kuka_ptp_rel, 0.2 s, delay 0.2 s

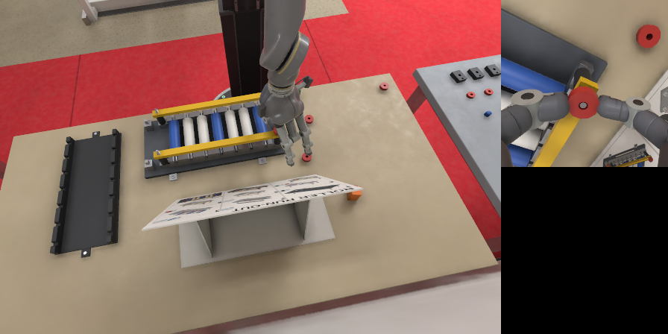R joints -8 39 -7 112 3 32 -44, 566 24 942, 3 2 -100, 88 47 3, 23, tips 0 -25 158, 30 99 175, 0 21 160, -30 95 176. Torso joints 881. Base. Camera 988 -84 1594, -44 2 -90, 11 99 -3

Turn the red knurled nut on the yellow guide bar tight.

PTP_REL {A1 -4.90, A2 1.02, A3 -5.84, A4 0.00, A5 6.46, A6 1.41, A7 17.59}
GRIP(7.6)
SET_middle({middle_x 0.0, middle_y 0.0, middle_z 1.0})
